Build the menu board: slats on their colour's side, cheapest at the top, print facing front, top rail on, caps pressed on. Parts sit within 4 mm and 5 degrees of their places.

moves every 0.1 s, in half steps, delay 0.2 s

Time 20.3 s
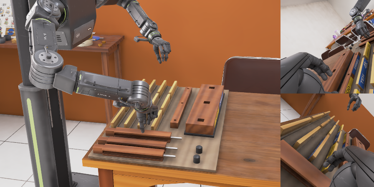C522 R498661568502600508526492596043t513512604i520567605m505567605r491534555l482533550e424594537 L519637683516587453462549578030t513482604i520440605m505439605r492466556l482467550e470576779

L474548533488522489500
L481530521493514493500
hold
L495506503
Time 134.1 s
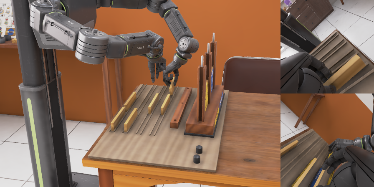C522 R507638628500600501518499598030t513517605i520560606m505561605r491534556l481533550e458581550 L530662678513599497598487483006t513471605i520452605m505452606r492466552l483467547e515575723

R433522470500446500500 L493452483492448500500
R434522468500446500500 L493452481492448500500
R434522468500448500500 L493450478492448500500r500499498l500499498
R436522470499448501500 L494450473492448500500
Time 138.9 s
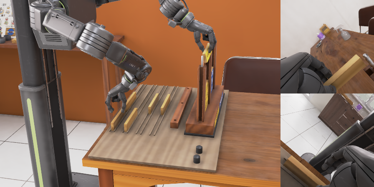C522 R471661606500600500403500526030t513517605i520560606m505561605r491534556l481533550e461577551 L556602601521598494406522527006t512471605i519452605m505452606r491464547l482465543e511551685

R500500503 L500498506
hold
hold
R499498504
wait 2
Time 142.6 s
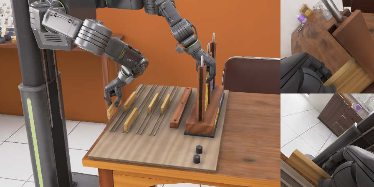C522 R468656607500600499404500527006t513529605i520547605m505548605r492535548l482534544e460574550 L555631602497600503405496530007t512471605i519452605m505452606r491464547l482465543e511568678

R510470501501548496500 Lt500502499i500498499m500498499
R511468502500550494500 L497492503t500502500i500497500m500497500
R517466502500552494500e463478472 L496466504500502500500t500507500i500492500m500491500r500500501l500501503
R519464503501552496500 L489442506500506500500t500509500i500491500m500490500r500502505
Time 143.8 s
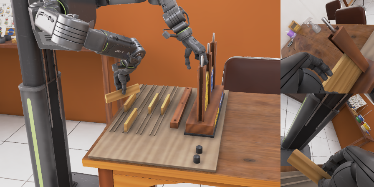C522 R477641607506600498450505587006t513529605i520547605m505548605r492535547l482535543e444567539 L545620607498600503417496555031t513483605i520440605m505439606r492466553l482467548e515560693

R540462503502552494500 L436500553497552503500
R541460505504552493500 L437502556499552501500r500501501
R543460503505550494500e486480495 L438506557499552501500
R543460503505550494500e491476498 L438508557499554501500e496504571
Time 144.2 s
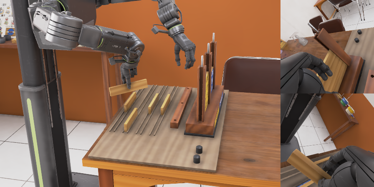C522 R484636607508600497476505597006t513529605i520547605m505548605r492535547l482535543e440564537 L535620614498600503436497577031t513483605i520440605m505439606r492466555l482467550e516559706

R546462503505550494500e494474500 L439512556497554503500e495506565
R548462503504550493500 L441514554497554503500e493506558
R548462503504550493500 L442516553499554501500
R551462503505550494500 L442518553499554501500
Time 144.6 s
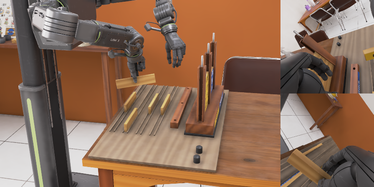C522 R491630607511599497504503600006t513529605i520547605m505548605r492535547l482535543e438561537 L526621623498600502460497592031t513483605i520440605m505439606r492466556l482467550e516560717

R551462503507552493500 L443520551499552501500
R551462503507552493500 L445522550499552501500
R552462501507550493500 L446524546499552501500
R552464501507550493500 L446526543499552501500
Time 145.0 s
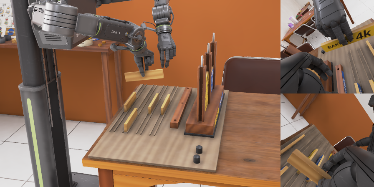C522 R499624608513599496531500595006t513529605i520547605m505548605r492535547l482535543e439556537 L517623631498600502488498599031t513483605i520440605m505439606r492467556l482467550e515561726

R555466501507550493500 L447528541499552501500
R555466501507552493500 L447530538499554501500
R557466500507552493500 L450530535499554501500
R557466500508552491500 L451530531499554501500
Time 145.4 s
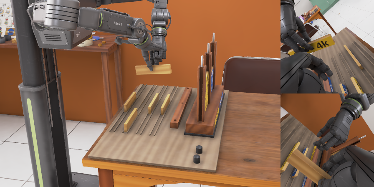C522 R508619607515599495556495583006t513529605i520547605m505548605r492535547l482535543e440553539 L509627638499600502516498599031t513483605i520440605m505439606r492467556l482467550e513565732

R558468498509550492500e528496517 L452532530499552501500
R558470498509550492500 L453534525499552501500e500528497
R558470498508550491500 L453536523499552501500e502526489
R558470498508550491500 L456534520499552501500
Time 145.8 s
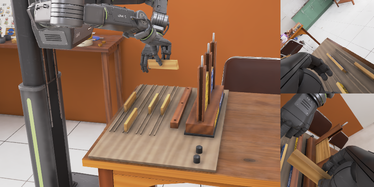C522 R517614607517598495576490564006t512529605i520547605m505548605r492535547l482535543e444552541 L501632643499600501544499590031t513483605i520440605m505439606r492467556l482467550e512570734

R556474497508552491500 L456536517500552500500
R556474497509550492500 L458536514500552500500
R558476495511550491500 L461536511499554499500
R558478495511550491500 L464536508499554501500
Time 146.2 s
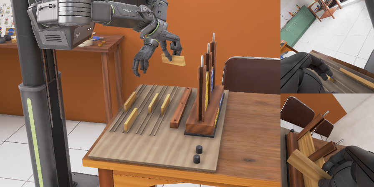C522 R527609607519598494590485541006t512529605i520547605m505548605r492535547l482535543e449552544 L494638646498600501567500574031t513483605i520440605m505439606r492467556l482467550e513575732

R556480494511550491500 L465538506499552501500
R556480494509550492500 L468538503499552501500e506526457
R556484491509550492500 L469538502499552499500e506524452
R556486491511550491500 L472538502499552499500e506520449
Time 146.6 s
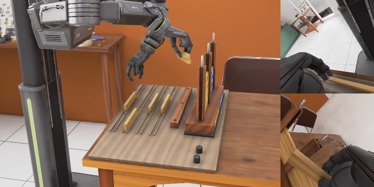C522 R536606606522597494597479514006t512529605i520547605m505548605r492535547l482535543e456553548 L489644648499600501586501552031t513483605i520440605m505439606r492467556l482467550e514580728

R559488491509548490500 L474538499499552499500
R560488489508544491500e545502546 L477536498500552500500
R564490488505530494500e539504540 L480536498500552500500
R564492485e533500538 L483534498500552500500
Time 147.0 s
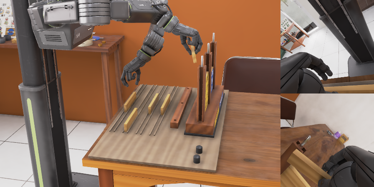C522 R546604604524597493596475486006t512529605i520547605m505548605r492535547l482535543e463554554 L484650648499600501597501526031t513483605i520440605m505439606r492467556l482467550e514583720

R548496489e521504524 L489534498499552499500e502502438
L491532498499550499500e502496438
L494528500499544499500e502488440
L496522502500534500500e501484450
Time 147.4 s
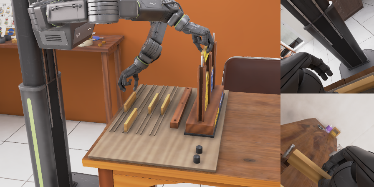C522 R556603602525597493593474473006t512529605i520547605m505548605r492535547l482535543e468554559 L482656647499600501600501497031t513483605i520440605m505439606r492467556l482467550e515586711

L499512501500522500500e502482464
Le500492479
R499498501 L499502501
hold
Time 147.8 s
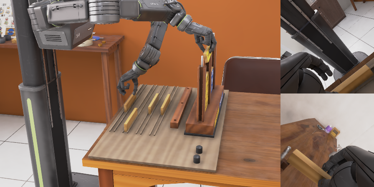C522 R557603601525596493593474473006t512529605i520547605m505548605r492535547l482535543e468554560 L481660647499600500597501477031t513483605i520440605m505439606r492467556l482467550e515584703

hold
hold
R493502502504504498500 L500518500t500496500i500503500m500504500
R489504503507506498500 L503536500499502499500t500494500i500505500m500506500
R490508502507506498500 L503544500t500494500i500505500m500506500
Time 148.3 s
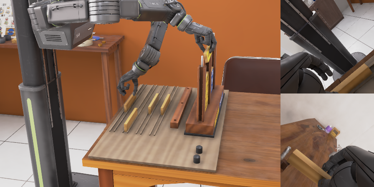C522 R557603601525596493593474473006t512529605i520547605m505548605r492535547l482535543e468554560 L481661647499600500597501475031t513482605i520440605m505439606r492467556l482467550e515583703

R493508502 L501540501t500494500i500505500m500506500
R493508502 L501526501500500497500t500495500i500505500m500506500
R492508503 Lt500494500i500506500m500506500
R489506503 L499504501t500494500i500506500m500506500
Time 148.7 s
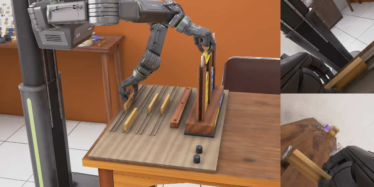C522 R556604602526596495592474470006t512529605i520547605m505548605r492535547l482535543e468555559 L482667647500600500597500474016t513475605i520446605m505447606r492467556l482467550e514587702

R486506504 L496500502t500494500i500506500m500506500
R485504505 Lt500498499i500503500m500502499
R485504505 L496500502t500491497i499503499m500504498r500500499l500500499
R490506505502500507500 Lt501484494i498505497m500506496r500500498l500500498
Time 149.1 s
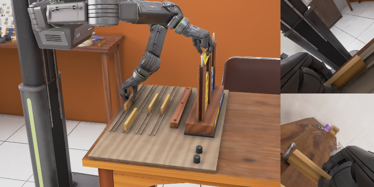C522 R555605602526596495592474470006t512529605i520547605m505548605r492535547l482535543e468556559 L482668647501600500597499474008t513472606i520452606m505452607r492467556l482467550e514588701

R499506501505500515500 L496496502t502480492i498507496m499508495r500500497l501500498
R507512498509500526500 L493472502l501500498e506480502
R513516498510500533500 L490446502t502483494i499508497m499509496r500500498l501499498e510462506
R513526498509500532500 L485430505r500500498l501500498
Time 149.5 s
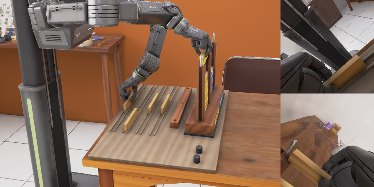C522 R554607602522598496593478469006t512529605i520547605m505548605r492535547l482535543e468556559 L482668647501600500597499474006t513470604i520451605m505452606r492467553l482467548e514588701

R508538500509500526500 L481430507r500500498l500500498
R506556500 L483450507
R501570501503500508500e516534515 L488470505r500500498l500500498
R500568500e512532511
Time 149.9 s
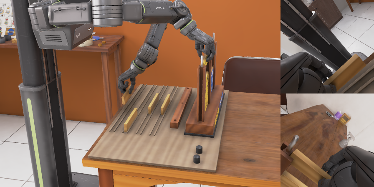C522 R555611602505600502595496468006t512529605i520547605m505548605r492535547l482535543e470557562 L480658648501600500597499474006t513470605i520451605m505452606r492467551l482467546e515582703

R497556500e509526508
R497534500 Lr500499498l500499499
hold
hold
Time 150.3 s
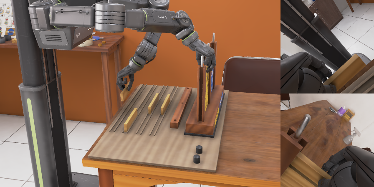C522 R556622602502600502595498469006t512529605i520547605m505548605r492535547l482535543e472562563 L479656648501600500597499474006t513470605i520451605m505452606r492467549l482467544e516580704

hold
hold
Rt504517494i498490496r500501499 Lr500499499l500499499
hold
L499500499
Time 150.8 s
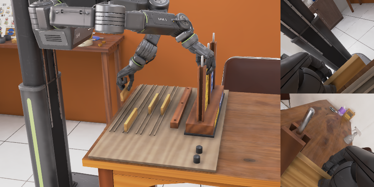C522 R556623602503600502595498468006t512529605i520547605m505548605r492536547l482535543e472563563 L479656648501600500597499474006t513470605i520451605m505452606r492466548l482466544e516580704

hold
Lr499499500
hold
hold
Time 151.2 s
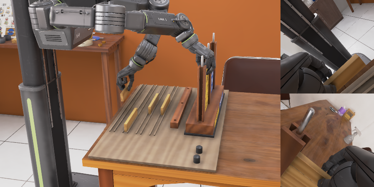C522 R556623602503600502595498468006t513529605i521547605m505548605r492536547l482535543e472563563 L479656648501600500597499474006t513470605i520451605m505452606r492465547l482465543e516580703

Rt501509497i498495498m500496498 L500492500500488500500
R497494500t499500500i500499500m500499500 L503484500499476499500
Rt500499500i500501500m500501500 L507476501497464497500
Rt501499500i500502500m500502500 L510472501498456496500e504478544
Rt501499500i500503500m500503500 L511470502498450496500e503476548
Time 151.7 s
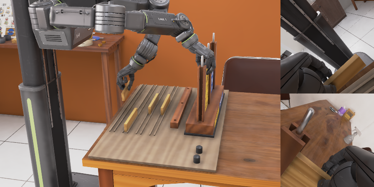C522 R556623602503600502595498469008t513527605i521548606m505548605r492536547l482535543e472563563 L479654648501600500598499481006t513470605i520451605m505452606r491464547l482465543e516580705

R497494503t500498500i500503500m500503500 L514468502497448497500e501474549
R495470503500498500500t500493500i500509500m500508500r500499503l500500502 L518466500497446497500
R489444503500494500500t500492500i500510500m500509500l500499503 L520464502497448497500
R471442509499480499500r500498506l500498505 L523462502496448496500
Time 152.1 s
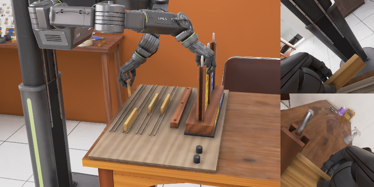C522 R555622602503600502595498469014t513525605i521551606m505552605r492536547l482535543e472563563 L482650648503600499600497507006t513470605i520451605m505452606r491464547l482465543e516576712

R453458514499466499500m500504500r500500503 L526462501496448496500
R440474519499456499500r500500503l500500502e464480460 L528462501496448496500
R436484521497452500500r500500502l501500501e462488458 L531462501496448496500
R435490519497450500500l501500501e461490460 L534460501494448498500
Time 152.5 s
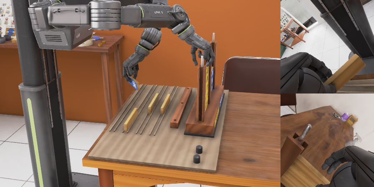C522 R551615603503600502598497479029t513518605i521560606m505560605r492535552l482533548e469559560 L486644648506600498593495536006t513470605i520451605m505452606r491464547l482465543e516572721

R435496519497448500500r500500502l501499502 L536460502494448498500
R435500519499448499500r500500501l500500501 L538460502494448498500e487468545
R436500521499448499500l500500501 L541460502494448498500e487464539
R439502521499448499500r500499501 L544460502494448498500
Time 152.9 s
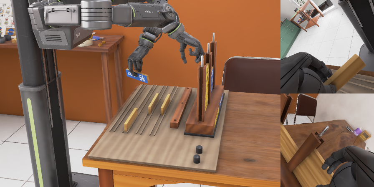C522 R541613606503600501600497507030t513518605i521560606m505561605r492535554l482533549e463557553 L491638648508600498579495561006t513470605i520451605m505452606r491464547l482465543e514567729

R440504519499448499500 L544460502494448498500
R442508520497448500500 L547460502494446498500
R443510519497448500500 L547460502493448496500
R443512519497448500500 L550460501493448496500
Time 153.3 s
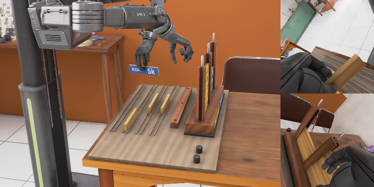C522 R532614610504600501594496534030t513518605i521560606m505561605r492534555l482533550e457558548 L499632648510599497559496581006t513470605i520451605m505452606r491464547l482465543e512562735

R446512519499448499500 L550460501491448498500
R446514519499450499500 L552460501491448498500e486472519
R449516519499450499500 L552460501491448498500
R449520519497448500500e491512492 L554460500491448498500t501484494i498509497m500509495
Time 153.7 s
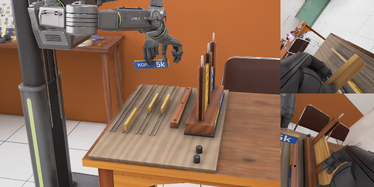C522 R524616612504600500580496560030t513518605i521560606m505561605r492534556l482533550e453559545 L507626648512599497533499594006t513470605i520451605m505452606r491464547l482465543e509557740

R451520518497448500500e493514493 L555462498491448498500
R453522517497448500500e499512499 L557464500490448496500
R454524515497448500500 L559464499490446496500
R456524517497448500500 L559464499490446496500
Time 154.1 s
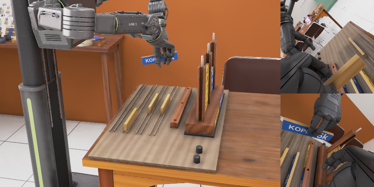C522 R516619615505600500561497579030t513518605i521560606m505561605r492534556l482533550e451561543 L516620648514599496506503600006t513470605i520452605m506452605r491464547l482465543e507553743

R457526518497448500500 L558464498489448498500
R458526517497448500500 L559466497489448498500
R460528515497448500500 L559468497489448498500
R463528515497448500500 L561470498489448498500
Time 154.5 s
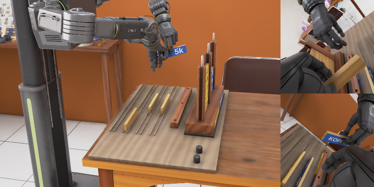C522 R509623618505600500536499593030t513518605i521560606m505561605r492534556l482533550e451564543 L526615648517598495477509597006t513470605i520452605m506452605r491464547l482465543e507553744

R464530513497448500500 L561470495489448498500
R465532515497448500500 L561472495489448498500
R467532513497448500500 L561472495489448498500e513500474
R470532513497448500500 L561474495489448498500e514498469
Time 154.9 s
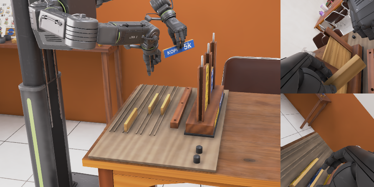C522 R504627620505600499509500600030t513518605i521560606m505561605r492534556l482533550e452568544 L535610647519598494451514586006t513470605i520452605m506452605r491464547l482465543e507554744

R471534512497448500500 L559476494487448496500e515498465
R472534513497448500500 L559478494487448496500
R474534511497450500500 L560480492486448498500
R475534510497450500500e528516525 L559482491486450498500
